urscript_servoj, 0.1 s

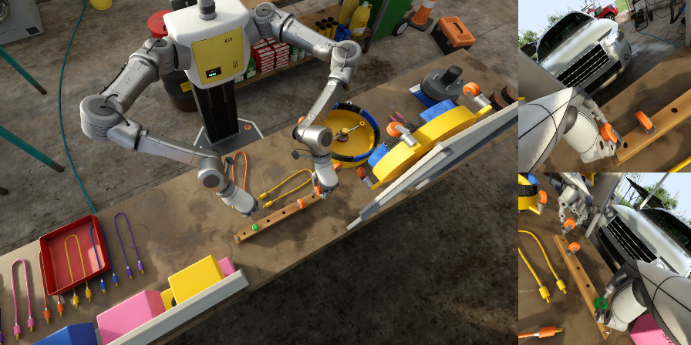R joints 96 62 -105 105 71 -33 46, 725 -189 126, 0 0 -100, 87 50 0, 10, tips 16 32 133, 17 69 136, 7 48 68, -11 46 60. L joints 86 42 -87 90 57 -61 76, 786 89 118, 0 0 -100, -100 4 0, 20, tips 14 -24 134, 16 -72 135, 7 -48 68, -11 -46 61. Torso joints 682. Base. Camera 1004 -290 1024, -39 21 -90, 47 88 0
servoj([1.6699, 1.0859, -1.8366, 1.8241, 1.2462, -0.5731, 0.8035]) # right
rq_move(231) # right
set_thumb([0.016, 0.032, 0.133]) # right
set_index([0.017, 0.069, 0.136]) # right
set_middle([0.007, 0.048, 0.068]) # right
set_ring([-0.011, 0.046, 0.060]) # right
servoj([1.4983, 0.7407, -1.5165, 1.5669, 0.9885, -1.0719, 1.3201]) # left
rq_move(207) # left
set_thumb([0.014, -0.024, 0.134]) # left
set_index([0.016, -0.072, 0.135]) # left
set_middle([0.007, -0.048, 0.068]) # left
set_ring([-0.011, -0.046, 0.061]) # left
set_torso([0.682])
set_base([0.000, 0.000, 0.0000])

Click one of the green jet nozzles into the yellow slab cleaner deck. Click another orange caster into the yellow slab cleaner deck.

servoj([1.7035, 1.1187, -1.8060, 1.9906, 1.1455, -0.6637, 0.9724]) # right
rq_move(255) # right
set_thumb([0.017, 0.046, 0.129]) # right
set_index([0.019, 0.054, 0.131]) # right
servoj([1.5450, 0.8144, -1.4990, 1.6220, 1.0768, -1.0392, 1.1891]) # left
rq_move(243) # left
set_thumb([0.016, -0.043, 0.129]) # left
set_index([0.019, -0.053, 0.129]) # left
set_ring([-0.011, -0.045, 0.061]) # left
set_torso([0.683])
set_base([0.000, 0.000, -0.0005])
